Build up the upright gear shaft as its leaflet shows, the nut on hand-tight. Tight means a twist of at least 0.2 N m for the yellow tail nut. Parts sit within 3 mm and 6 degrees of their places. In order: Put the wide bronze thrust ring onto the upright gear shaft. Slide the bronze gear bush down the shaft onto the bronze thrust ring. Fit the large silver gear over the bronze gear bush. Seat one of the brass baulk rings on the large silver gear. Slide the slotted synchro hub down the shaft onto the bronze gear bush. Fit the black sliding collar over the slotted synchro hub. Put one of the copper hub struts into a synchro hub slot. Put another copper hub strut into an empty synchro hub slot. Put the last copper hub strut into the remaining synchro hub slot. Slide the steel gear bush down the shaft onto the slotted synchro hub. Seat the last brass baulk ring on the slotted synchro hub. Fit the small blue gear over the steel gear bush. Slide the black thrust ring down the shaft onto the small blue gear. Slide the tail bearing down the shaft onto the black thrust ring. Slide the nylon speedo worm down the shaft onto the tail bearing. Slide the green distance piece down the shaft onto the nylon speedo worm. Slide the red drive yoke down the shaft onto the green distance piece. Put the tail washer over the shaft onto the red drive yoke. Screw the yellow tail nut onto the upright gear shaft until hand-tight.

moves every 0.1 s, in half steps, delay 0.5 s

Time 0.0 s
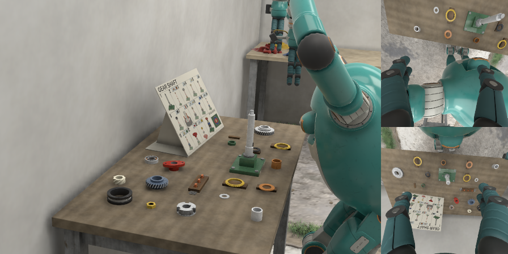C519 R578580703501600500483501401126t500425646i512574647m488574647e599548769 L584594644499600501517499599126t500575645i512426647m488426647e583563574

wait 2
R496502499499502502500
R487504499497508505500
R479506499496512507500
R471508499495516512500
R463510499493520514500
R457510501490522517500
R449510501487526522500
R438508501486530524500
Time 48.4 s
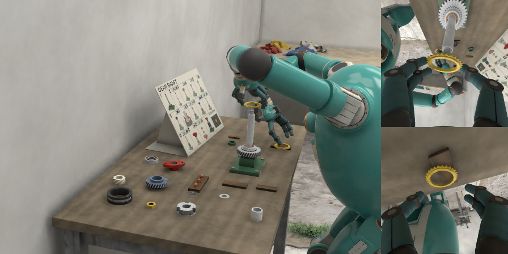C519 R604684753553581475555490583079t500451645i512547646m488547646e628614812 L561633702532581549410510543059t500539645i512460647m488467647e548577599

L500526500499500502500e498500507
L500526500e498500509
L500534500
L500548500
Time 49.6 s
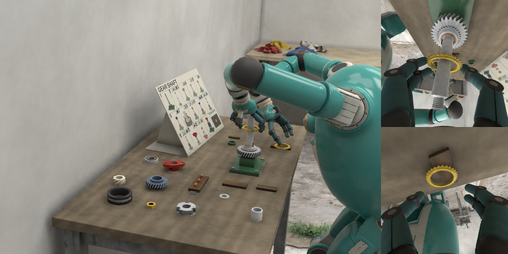C519 R604684753553581475555490583079t500451645i512547646m488547646e628614812 L561658702532582548410509543059t500539645i512460647m488467647e543585603

hold
hold
L500508500
L500514500498500501500
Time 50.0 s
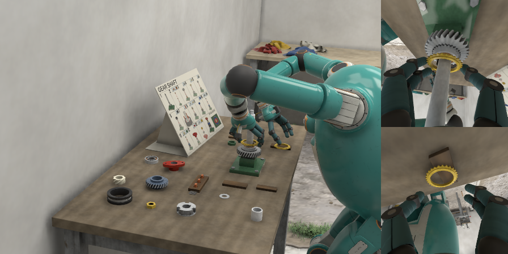C519 R604684753553581475555490583079t500451645i512547646m488547646e628615812 L561671702532582548410509543059t500539645i512460647m488467647e540591606

L500512500
hold
hold
hold
Lt500497500i500504500
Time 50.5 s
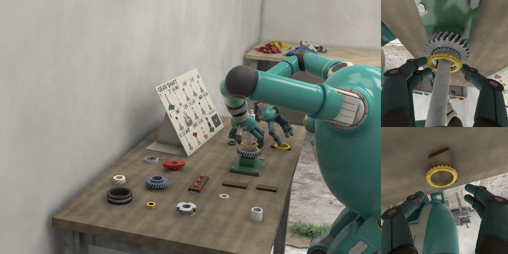C519 R604684753553581475555490583079t500451645i512547646m488547646e628614812 L561672702531582548410509543059t500539645i512460647m488467647e540592606

Lt500499500i500500501
Lt500502500i500498500m500498500
Lt500503500i500497500m500497500
Lt500504500i500496499m500495500
Lt500507500i500493500m500488500
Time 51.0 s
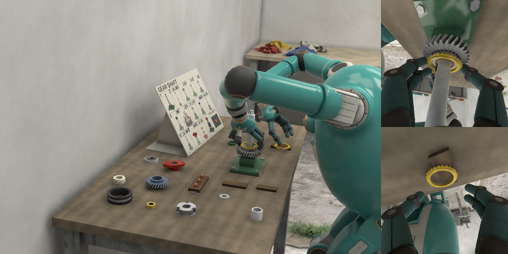C519 R604684753553581475555490583079t500451645i512547646m488547646e628615812 L561673702531582547410509543059t500539645i512460647m488467647e540592607

Lt500505500i500496500m500489500
Li500499500
hold
hold
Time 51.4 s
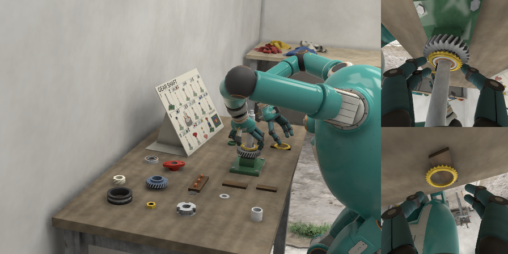C519 R604685753553581475555490583079t500451645i512547646m488547646e628615812 L561673702531582547410509543063t500542645i512457647m488466646e540592607

hold
hold
L489488485
L476478463t500499500m500501500
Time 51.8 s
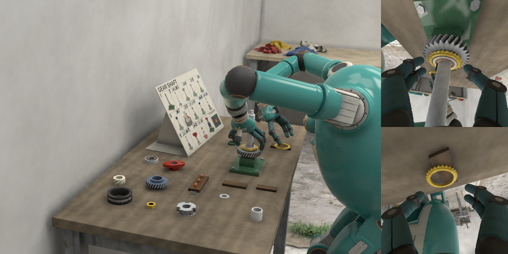C519 R604684753553581475555490583079t500451645i512547646m488547646e628615812 L561673702531582547410509543076t500547645i512454647m488454647e540592607

L463474440502496499500t500496500i500503500m500503500e521496431
L452476423502492499500t500498500i500502500m500502500e532494419
L447488416499488498500t500496500i500503500m500503500
L448502411499482498500t500501500i500501500m500500501
L448508409500480500500t500501500m500499500
L448510411500480500500m500499500
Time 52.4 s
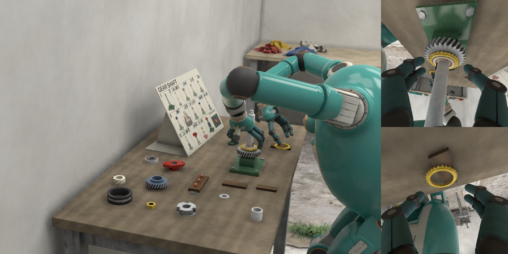C519 R604685753553581475555490583079t500451645i512547646m488547646e628615813 L558671698531583547410509543076t500547645i512454647m488454646e541592602

L448512411499480498500
L448512409499478498500
L448510411500478500500
L447510414500480500500
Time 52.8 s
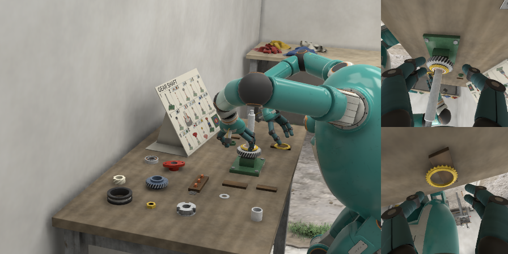C519 R604685753553581475555490583079t500451645i512547646m488547646e628614812 L547668680527582551406510534070t500544645i512456647m488457647e549592583

L446510412500480500500
L448510411500480500500
L448510411500478500500
L446510412502478499500
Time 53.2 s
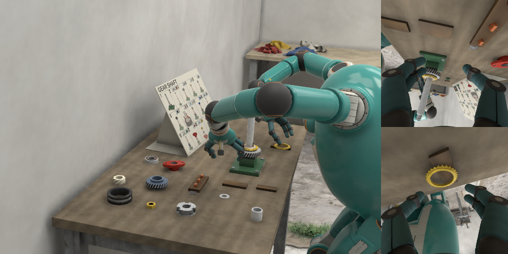C519 R604685753553581475555490583079t500451645i512547646m488547646e628614812 L535670660519582554402510519072t500545645i512456647m488456647e559594568

L446510412502480499500
L449512413500480500500
L449514413500478500500e505502496
L453518420500480500500e496504501
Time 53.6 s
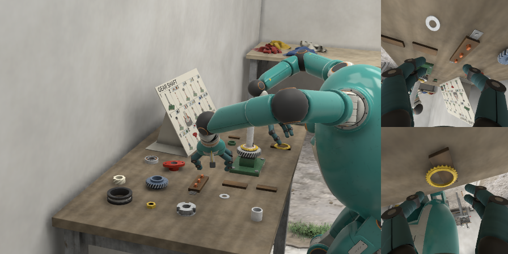C519 R604685753553581475555490583079t500451645i512547646m488547646e628614812 L523672640510581557401510503072t500545645i512456647m488456647e568596560

L467530447500488500500e489508505
L484542476498494501500
L494528494
L499510498
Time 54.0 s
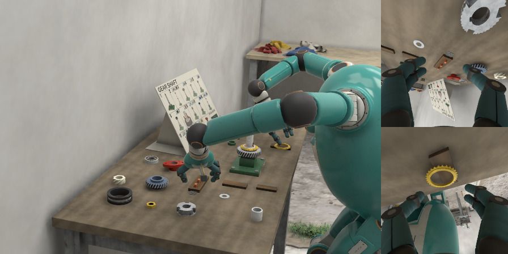C519 R604684753553581475555490583079t500451645i512547646m488547646e628614812 L511675621501581559401511487072t500545645i512456647m488456647e572597557

hold
hold
L498518499501500502500t500499500m500501500
L497534497t500498500i500502500m500503500
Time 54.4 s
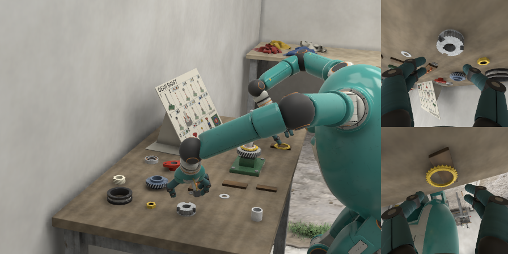C519 R604684753553581475555490583079t500451645i512547646m488547646e628614812 L504681609496581559403511477072t500545645i512456647m488456647e570598558

L497542497t500496500
L499536498t500498500i500502500m500502500
L499522498t500496500i500503500m500502500
Lt500501500i500501500m500501500
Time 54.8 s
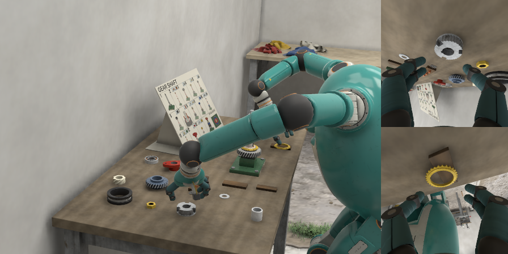C519 R604684753553581475555490583079t500451645i512547646m488547646e628614812 L504683608495581558403511477072t500545645i512456647m488456647e570599558

Lt500501500
Lt500496500i500504500m500504500
Lt500493500i500510500m500510500
Lt500498500i500501500m500501500
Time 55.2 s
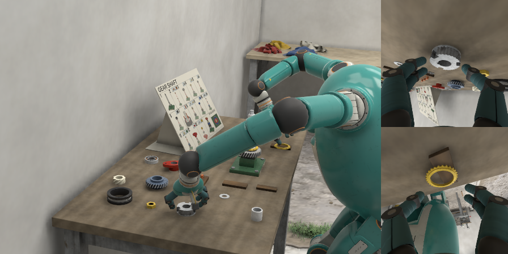C519 R604685753553581475555490583079t500451645i512547646m488547646e628614812 L503691608495581559403510477067t500542645i512458647m488458647e567602559

Lt500495499i500504499m500504499
Lt500492499i500506499m500505499
Lt500490499i500508499m500507499
Lt500491499i500508499m500506499
Lt500491499i500510499m500505500
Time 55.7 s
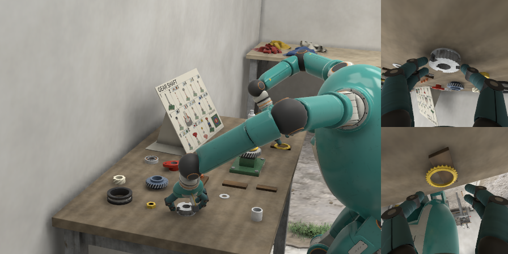C519 R604684753553581475555490583079t500451645i512547646m488547646e628614812 L503691608495581559403510477060t500539645i512462647m488462647e567602560

Li500511499
hold
hold
L502478501502502499500
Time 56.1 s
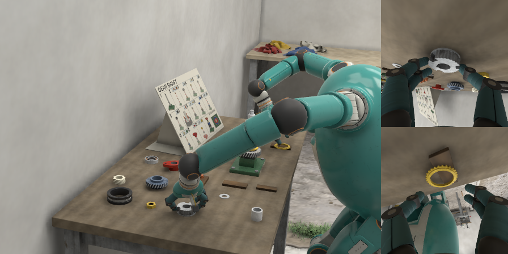C519 R604685753553581475555490583079t500451645i512547646m488547646e628614812 L503691608495581559403510477052t500535645i512463646m488469646e567602560

L504454507
L515436529501508502500
L532430551500514500500
L542432569500518500500
L545438578500520500500
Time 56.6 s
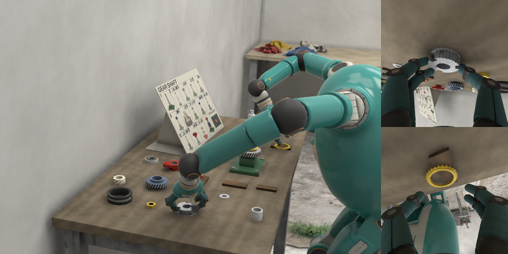C519 R604684753553581475555490583079t500451645i512547646m488547646e628614812 L503691608495581559403510477050t500535645i512463647m488472646e567602560

L547444580499522498500
L547444580499522498500
L547444580500522500500e489482514
L550442581500522500500
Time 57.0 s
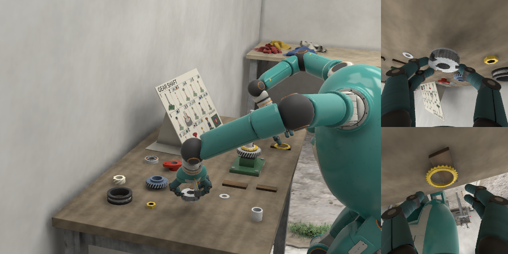C519 R604684753553581475555490583079t500451645i512547646m488547646e628614812 L507679614498580559402510483050t500535645i512463647m488472646e571598557

L548442582500522500500
L548444582501522498500
L547446580501522498500
L547444580500522500500
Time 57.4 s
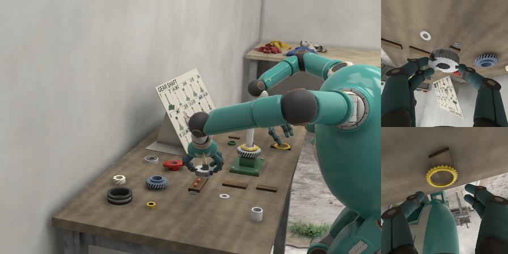C519 R604684753553581475555490583079t500451645i512547646m488547646e628614812 L517667631508581558401511499050t500535645i512463647m488472646e572595558

L547444580500522500500
L547444580500520500500e464474548
L548442582502520499500e464470555
L548444582502522499500e464474559
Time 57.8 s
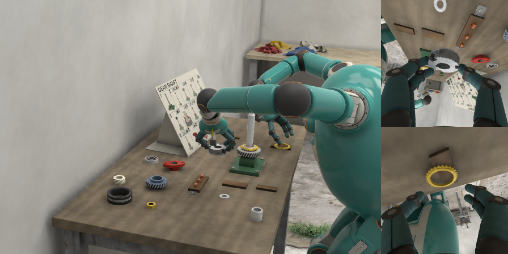C519 R604684753553581475555490583079t500451645i512547646m488547646e628614812 L528654649517581556402511515050t500534645i512463647m488472646e568591562

L548448582500520500500e464472567
L550454583500518500500e468470572
L554466588500514500500
L552486589500510500500
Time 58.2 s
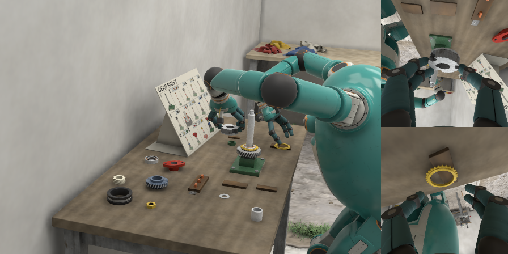C519 R604684753553581475555490583079t500451645i512547646m488547646e628614812 L539642667526581552406511531050t500534645i512463647m488472646e560587571

L543500573502506499500
L530506551
L516504526
hold
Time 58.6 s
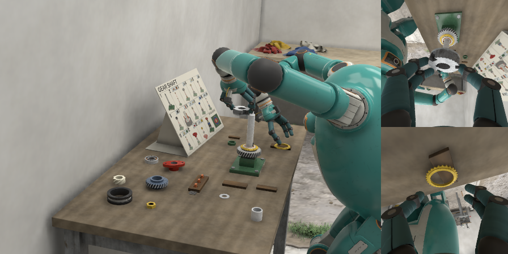C519 R604684753553581475555490583079t500451645i512547646m488547646e628614812 L550631685534581548411511545050t500534645i512463647m488472646e552580585

hold
hold
hold
L500510500
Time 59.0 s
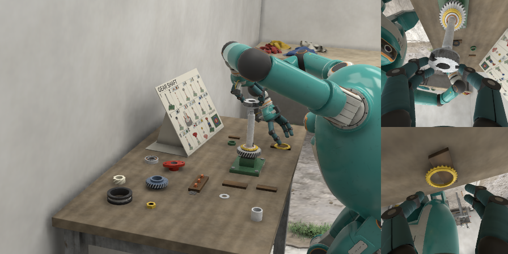C519 R604685753553581475555490583079t500451645i512547646m488547646e628614812 L560630701537581546414511550050t500534645i512463647m488472646e547578600

L499522498498500501500
L499528498
L498526499
L499524498498498501500
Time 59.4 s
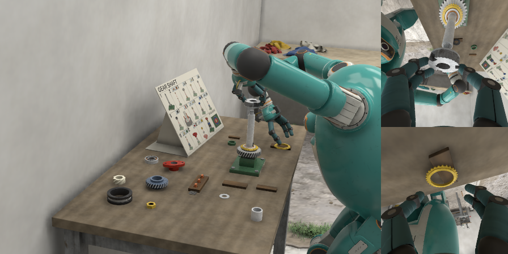C519 R604684753553581475555490583079t500451645i512547646m488547646e628614812 L561630702537581546414511550050t500534645i512463647m488472646e547577601

L500522500
L500526500e497504505
L500536500e495508506
L500552500e491518505
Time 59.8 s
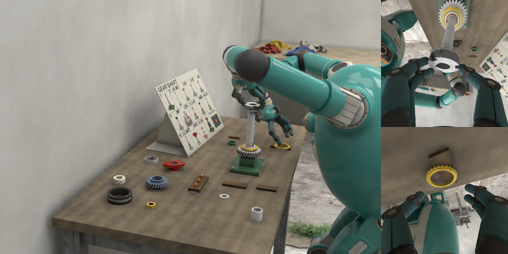C519 R604685753553581475555490583079t500451645i512547646m488547646e628614812 L561634702537581546414511550050t500534645i512463647m488472646e546579601

L500566500e488524508
L500572500
L500568500
L499556498
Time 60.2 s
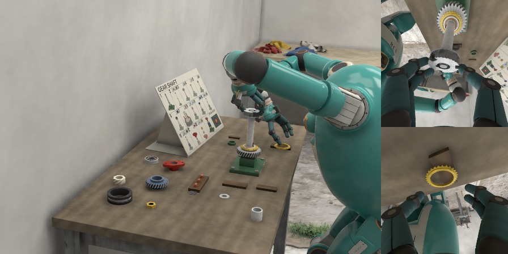C519 R604685753553581475555490583079t500451645i512547646m488547646e628614812 L561640702536582545413511549050t500534645i512463647m488472646e545580602

L499540498
L500520500
hold
hold
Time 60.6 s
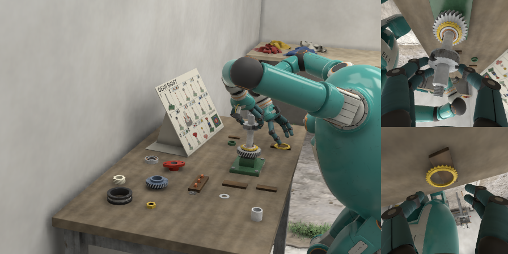C519 R604684753553581475555490583079t500451645i512547646m488547646e628614812 L561654702536582545413511549050t500534645i512463647m488472646e543585604

hold
L500504500
L500512500
L500516500
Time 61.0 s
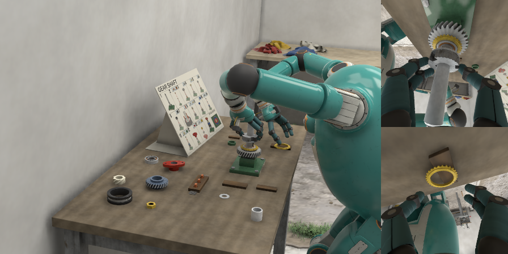C519 R604685753553581475555490583079t500451645i512547646m488547646e628615812 L561664702536581545414511549050t500534645i512463647m488472646e541590605

L500518500
L500520500
L500518500
L500508500
hold
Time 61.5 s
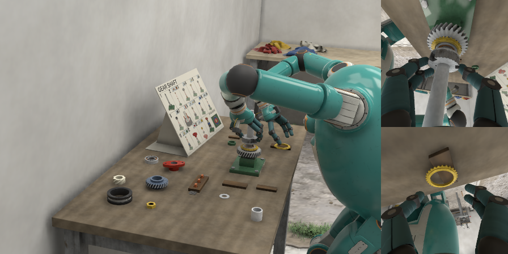C519 R604685753553581475555490583079t500451645i512547646m488547646e628615812 L561665702536582545413511549050t500534645i512463647m488472646e541591605

L499500498498500501500
hold
L502502499t500494499i500509499
Lt500498500i500503500
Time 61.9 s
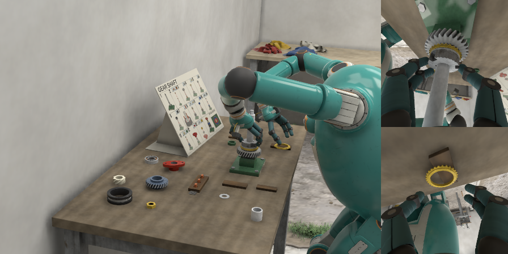C519 R604685753553581475555490583079t500451645i512547646m488547646e628615812 L561670702536581545414511549050t500534645i512463647m488472646e540593606

Lt500501500i500499500m500499500
Lt500502500i500498500m500497500
Lt500503500i500497500m500496500
Lt500504500i500496500m500495500
Lt500506500i500495500m500487500
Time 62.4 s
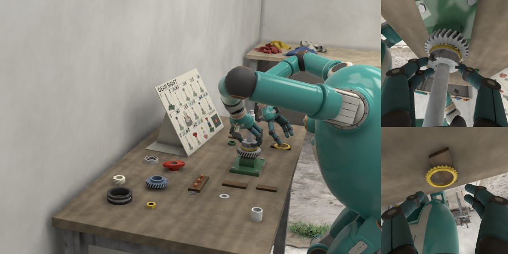C519 R604684753553581475555490583079t500451645i512547646m488547646e628614812 L561670702536582545413511549050t500534645i512463647m488472646e540593607

Li500498500m500490501
Lt500503500i500500499
hold
L498498499t500504500i500497500m500495500
L487488483t500513500i500488500m500487500
L471478465t500512500
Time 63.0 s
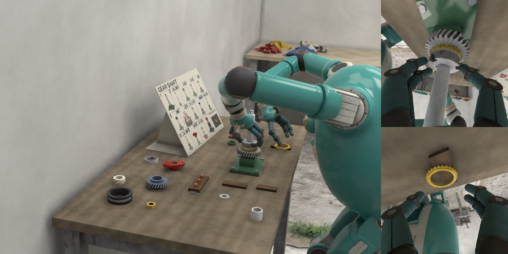C519 R604685753553581475555490583079t500451645i512547646m488547646e628615812 L561670702536582545414511549060t500539646i512459647m488466646e540593607

L451474448502494499500
L433476437502484499500
L422490436500474500500e528494435
L417504439500466500500
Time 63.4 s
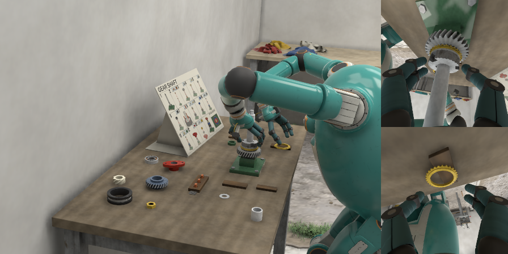C519 R604685753553581475555490583079t500451645i512547646m488547646e628615812 L560669701536582545414511549069t500544646i512457647m488457647e540593607

L413510441501462502500
L411512441501462502500
L411514441500462500500
L414512443500462500500
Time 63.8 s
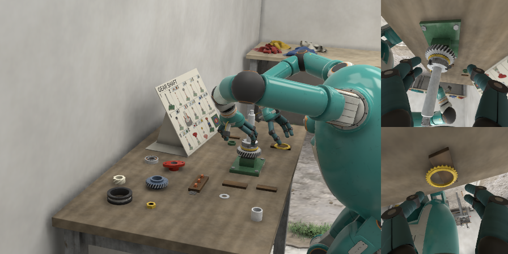C519 R604684753553581475555490583079t500451645i512547646m488547646e628614812 L548664690532582548410511541090t500554646i512447647m488447647e544592594

L411512441499462502500
L413512441499462502500
L414512443500462500500e509498489
L414512444500460500500e505498494
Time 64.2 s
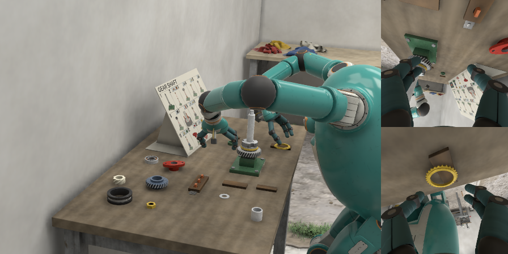C519 R604684753553581475555490583079t500451645i512547646m488547646e628615813 L528666677517581556402510515090t500554646i512447646m488447647e549593582

L412512445501460502500
L412512443501462502500
L412512443501462502500
L412512445499462502500
